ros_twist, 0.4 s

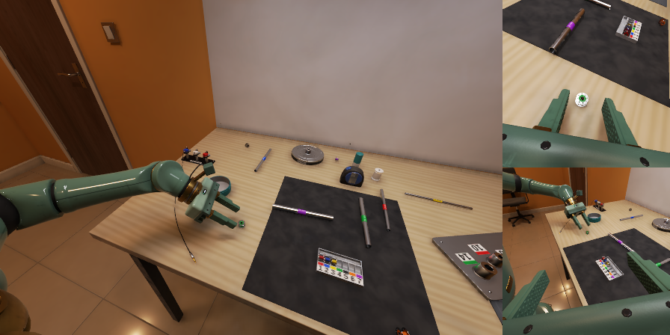R 372 -188 216, 27 90 -35, 96 -21 19, 110. L 491 252 42, 30 -73 -61, -93 -38 0, 47. Base. Camera 195 40 471, 72 37 -59, 46 -89 0

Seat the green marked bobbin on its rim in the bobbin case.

right_twist: {linear: {x: 0.000, y: 0.000, z: 0.000}, angular: {x: 0.00, y: 0.00, z: 0.00}}
right_gripper: {position: 0.110}
left_twist: {linear: {x: 0.006, y: -0.008, z: -0.011}, angular: {x: 0.00, y: 0.00, z: 0.00}}
left_gripper: {position: 0.038}
cmd_vel: {linear: {x: 0.000, y: 0.000}, angular: {z: 0.000}}
